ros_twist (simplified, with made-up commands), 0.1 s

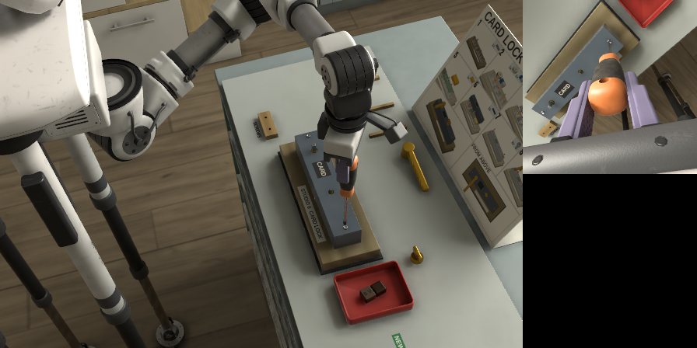R 608 -213 1129, -1 1 -100, -55 -84 -1, 31. Base. Camera 374 -911 2013, 8 64 -77, 97 -24 -10

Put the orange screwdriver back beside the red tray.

twist: {linear: {x: -0.046, y: -0.069, z: -0.005}, angular: {x: -0.36, y: 0.10, z: 1.12}}
gripper: {position: 0.023}
cmd_vel: {linear: {x: 0.000, y: 0.000}, angular: {z: 0.00}}
